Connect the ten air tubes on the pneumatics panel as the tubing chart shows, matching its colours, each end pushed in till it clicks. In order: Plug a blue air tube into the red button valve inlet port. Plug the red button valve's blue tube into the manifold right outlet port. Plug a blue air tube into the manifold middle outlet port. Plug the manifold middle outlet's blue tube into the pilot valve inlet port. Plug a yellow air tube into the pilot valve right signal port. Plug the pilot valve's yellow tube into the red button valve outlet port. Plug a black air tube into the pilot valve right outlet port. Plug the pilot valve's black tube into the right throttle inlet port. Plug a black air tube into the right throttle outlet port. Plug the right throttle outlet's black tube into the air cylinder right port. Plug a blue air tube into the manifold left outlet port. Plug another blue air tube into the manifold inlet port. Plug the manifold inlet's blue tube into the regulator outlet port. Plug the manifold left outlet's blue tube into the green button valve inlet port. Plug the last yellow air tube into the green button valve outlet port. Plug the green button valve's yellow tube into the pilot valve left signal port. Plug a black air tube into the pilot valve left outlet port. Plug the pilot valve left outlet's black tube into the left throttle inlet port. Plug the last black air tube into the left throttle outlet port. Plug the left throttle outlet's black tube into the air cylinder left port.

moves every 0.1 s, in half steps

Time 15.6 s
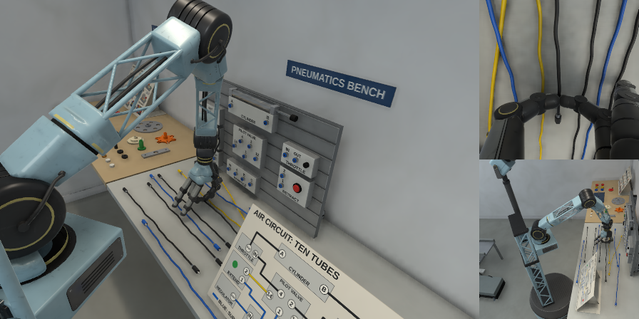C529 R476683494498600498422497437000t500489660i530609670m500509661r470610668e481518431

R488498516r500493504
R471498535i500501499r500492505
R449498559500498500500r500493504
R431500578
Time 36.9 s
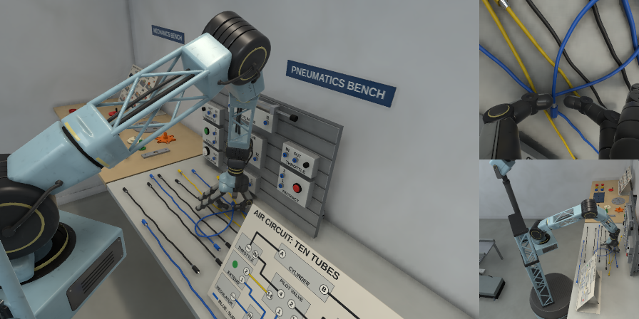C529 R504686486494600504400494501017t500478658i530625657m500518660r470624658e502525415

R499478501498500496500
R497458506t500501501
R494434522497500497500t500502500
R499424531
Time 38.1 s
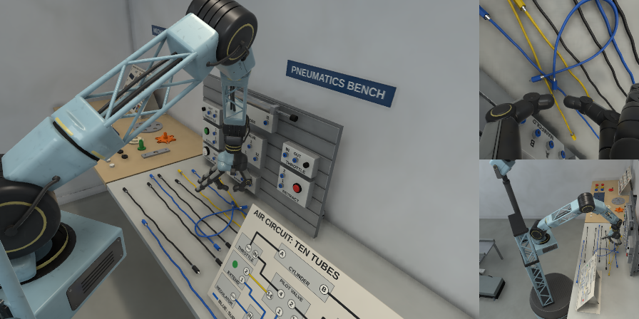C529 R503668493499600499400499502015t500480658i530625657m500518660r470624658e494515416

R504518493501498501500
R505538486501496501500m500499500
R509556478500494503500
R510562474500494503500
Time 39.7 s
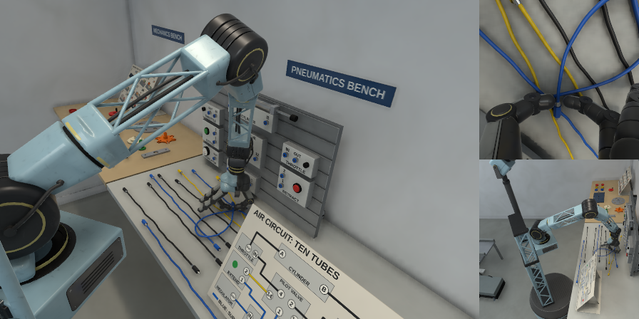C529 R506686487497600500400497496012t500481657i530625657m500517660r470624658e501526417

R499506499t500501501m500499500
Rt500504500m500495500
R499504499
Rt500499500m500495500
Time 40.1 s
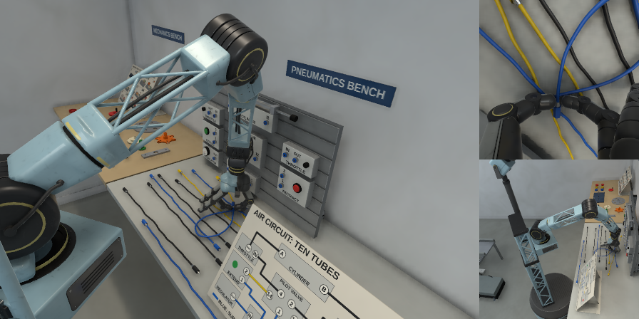C529 R506686487497600500400497496008t500483657i530625657m500514660r470624658e501526417

Rm500495500
Rm500495500
Rm500495500
Rt500499501m500495500
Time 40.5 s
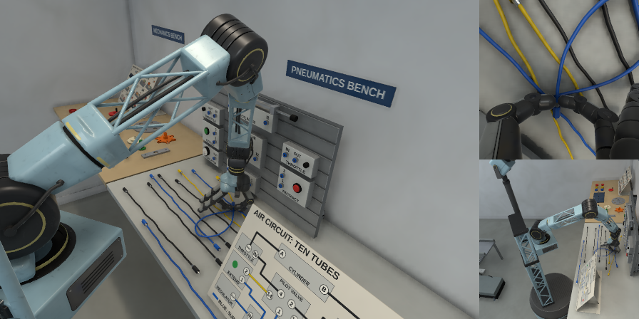C529 R506686487497600500400497496002t500482657i530625657m500508660r470624658e501526417

R499502499m500495500
R499494499t500506499i500498501m500492495r500499501
R499486499t500513494i500495504m500482487r500496504
R500474500t500516492i500493506m500479483r500492507
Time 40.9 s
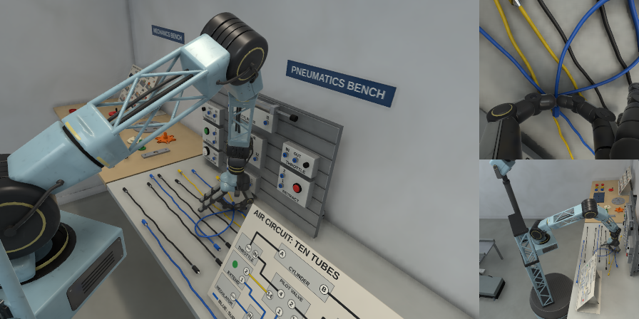C529 R506685487496600500400496496000t500483657i530622659m500505660r470623659e501525417

R500466500t500512494i500492506m500482488r500491507
R500476500t500510495i500492506m500484490r500492506
R500492500t500511495i500492506m500483489r500492506
Ri500492505r500492505
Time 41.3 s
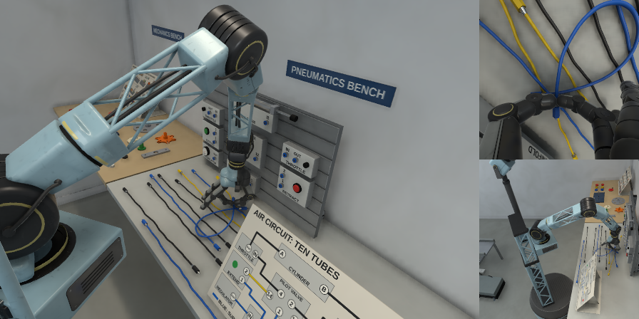C529 R506680487496600500400496496000t500484658i530613666m500506661r470612667e500522415

Rt500512494i500492505m500482488r500493504
R499496499t500512493i500492505m500481486
R501476493503504500500t500513493i500492505m500480486r500494503
R502452486503510500500i500493504r500493504e496460469
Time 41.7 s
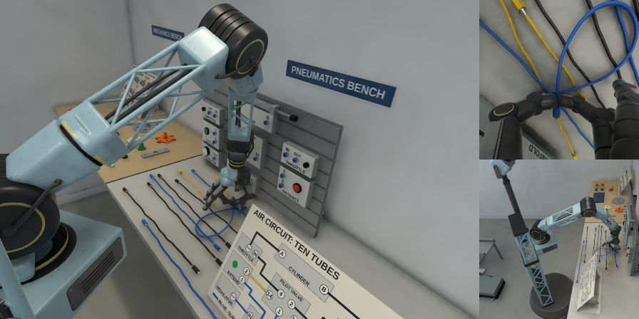C529 R506679486496600501400496497000t500485658i530603673m500506661r470604672e500520413

R505432462507528498500t500513492m500479485r500493504e492436447
R508426437510546498500t500514492m500478484r500495502e477414433
R515426424513556495500t500515491i500498501m500476483e459402435
R523430424514560494500t500517489m500474480r500498501e445406445
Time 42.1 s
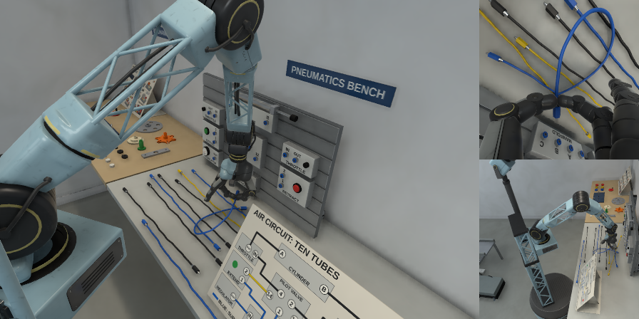C529 R508663475500600509404498527000t500485658i530598675m500506661r470597676e494502401

R539434430512562492500t500518488m500472478r500498501
R557436438511562491500
R576454461508558491500i500499500
R594480488505550491500
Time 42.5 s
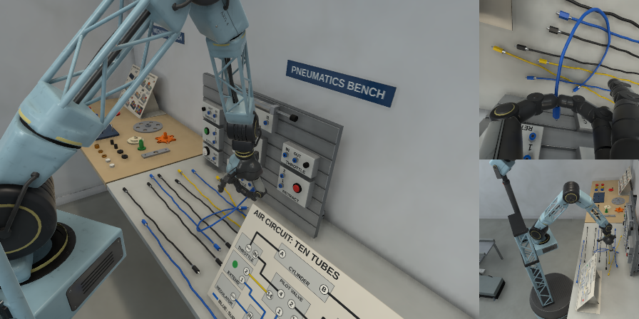C529 R520650462512598515426499568000t500485658i530597676m500506661r470595676e482487394

R583504510503532494500i500499500
R552514517501512496500i500498501
R523512513500502497500
R508508510
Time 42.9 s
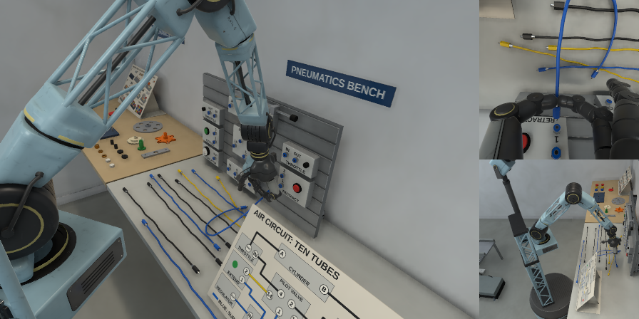C529 R532652464517597515437499578000t500485658i530595676m500506661r470595676e484491398

hold
hold
hold
R500500500
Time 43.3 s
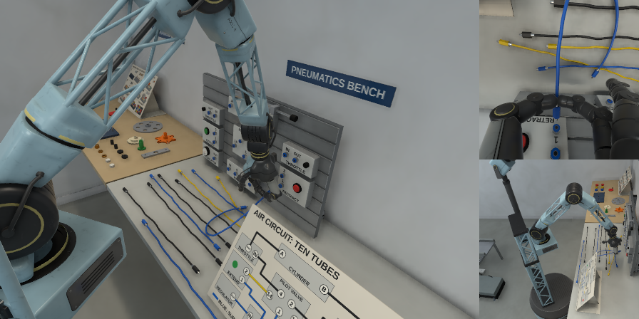C529 R533652465517597514437500578000t500485658i530595677m500506661r470595676e484491398

hold
hold
hold
R501500501
R504500504
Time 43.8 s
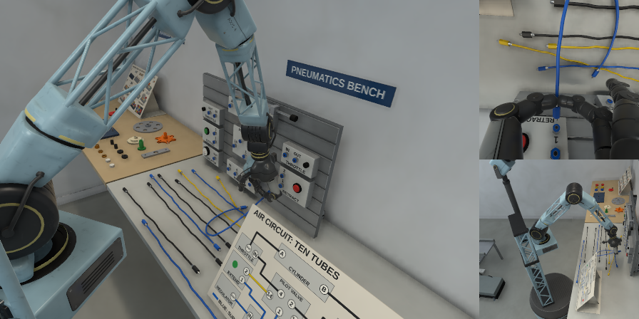C529 R533652465517597514437500578000t500485658i530595677m500506661r470595676e484491398

R507500507
R507498507
R507498507
R507498507
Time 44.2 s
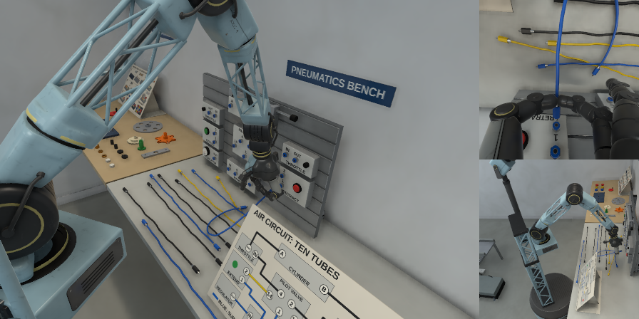C529 R535652466517597514437500578000t500485658i530595677m500506661r470595676e485492399

R509500508
R509498508
R509498508
R507500507
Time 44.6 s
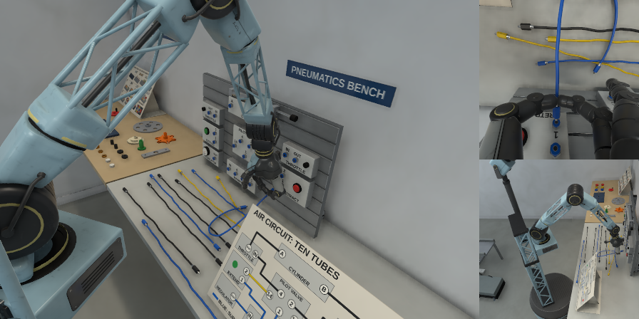C529 R537652468517597514437500578000t500485658i530595677m500506661r470595676e486493399

R506504508
R507506507
R507504507
R507504507
